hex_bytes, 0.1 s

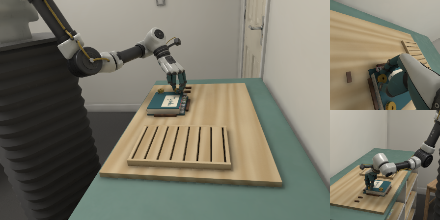R 22 339 919, 0 100 0, 59 0 -81, 19, tips 15 29 124, 24 63 125, 6 62 125, -10 43 56, -22 42 51. Base. Camera 404, -4 43 90, 100 9 0

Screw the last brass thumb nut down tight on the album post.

803806800803801607BD08007E1800802821800800820800800800800800800800800800800
